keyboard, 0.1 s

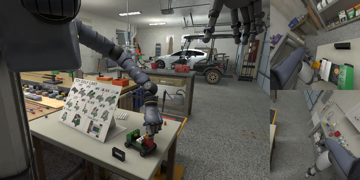R 216 -27 400, 0 100 0, 92 0 40, 96, tips 15 -12 123, 21 106 124, 4 106 125, -13 107 122, -28 104 102. L 66 378 630, 1 100 0, -5 0 100, 16, tips 18 -25 106, 18 -68 107, 6 -45 62, -10 -43 56, -22 -42 51. Base. Camera 458, 0 25 97, 100 -1 0

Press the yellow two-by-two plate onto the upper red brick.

L> f2 x15
